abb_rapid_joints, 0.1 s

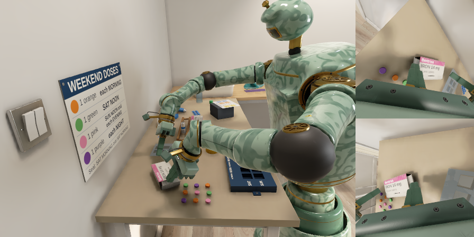R joints 98 14 -96 74 -102 55 25, 618 54 859, 21 53 -82, 36 -82 -44, 0. L joints 102 60 -103 120 74 -62 -63, 551 222 857, 51 -21 -83, 36 -83 43, 0. Torso joints 228. Base. Camera 434 831 1283, 12 -93 -34, -99 -10 -8
T_ROB_R: MoveAbsJ [97.6,14.2,-95.8,74.4,-102.1,55.1,25.4], vmax, fine, tool0;
T_ROB_R: g_MoveTo 0.0;
T_ROB_L: MoveAbsJ [101.7,59.9,-103.1,119.8,73.5,-62.2,-62.9], vmax, fine, tool0;
T_ROB_L: g_MoveTo 0.0;
Set_torso [227.9];
Set_base [0.0,0.0,0.0];

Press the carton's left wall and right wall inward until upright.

T_ROB_R: MoveAbsJ [95.5,13.8,-97.0,73.6,-105.0,52.1,28.0], vmax, fine, tool0;
T_ROB_L: MoveAbsJ [98.0,60.7,-104.0,120.9,65.9,-61.7,-59.5], vmax, fine, tool0;
T_ROB_L: g_MoveTo 0.3;
Set_base [0.0,0.1,0.0];
